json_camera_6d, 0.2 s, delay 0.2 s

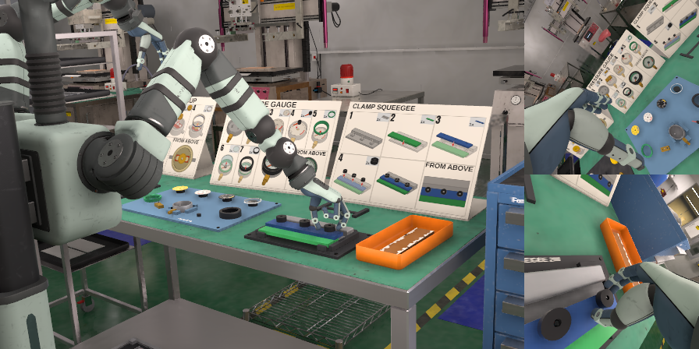R 153 116 1386, 7 97 23, 98 -3 -17, 35, tips 13 16 104, 19 63 106, 6 62 105, -9 34 55. L -283 -288 1585, 6 97 24, -64 22 -74, 81, tips 13 10 103, 18 -89 104, 3 -89 105, -11 -90 102. Base. Camera 1298, -6 -97 -24
{"right": {"position": [0.153, 0.116, 1.386], "rotation": [0.162, -0.242, 0.957, 0.985, -0.026, -0.173], "gripper": 0.035, "thumb": [0.013, 0.016, 0.104], "index": [0.019, 0.063, 0.106], "middle": [0.006, 0.062, 0.105], "ring": [-0.009, 0.034, 0.055]}, "left": {"position": [-0.283, -0.288, 1.585], "rotation": [0.768, 0.107, -0.632, -0.638, 0.218, -0.738], "gripper": 0.081, "thumb": [0.013, 0.010, 0.103], "index": [0.018, -0.089, 0.104], "middle": [0.003, -0.089, 0.105], "ring": [-0.011, -0.090, 0.102]}, "base": [0.000, 0.000, 0.000]}

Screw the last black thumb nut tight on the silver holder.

{"right": {"position": [0.154, 0.117, 1.387], "rotation": [0.170, -0.241, 0.956, 0.983, -0.021, -0.180], "gripper": 0.025, "thumb": [0.013, 0.021, 0.104], "index": [0.019, 0.057, 0.105], "middle": [0.006, 0.058, 0.105], "ring": [-0.009, 0.034, 0.054]}, "left": {"position": [-0.283, -0.288, 1.585], "rotation": [0.768, 0.107, -0.632, -0.638, 0.220, -0.738], "gripper": 0.081, "thumb": [0.013, 0.010, 0.103], "index": [0.018, -0.089, 0.104], "middle": [0.003, -0.089, 0.105], "ring": [-0.011, -0.090, 0.102]}, "base": [0.000, 0.000, 0.000]}
